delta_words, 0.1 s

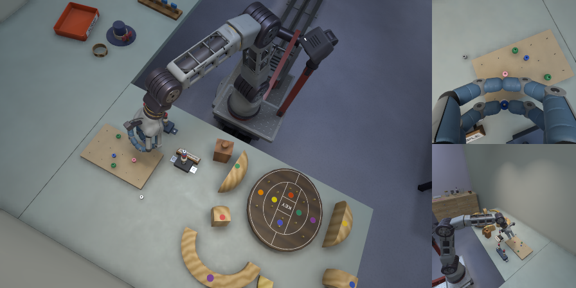R -142 863 372, -32 90 -30, -67 0 75, 0, tips 18 -8 130, 18 5 130, -18 13 131, -18 -12 130. Base. Camera 1781, 11 91 41, 99 -12 0

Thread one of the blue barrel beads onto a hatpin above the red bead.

R right 16 up 26 away 43 tipaway 1 cw 2t500502499i500497498m500497498r500502498
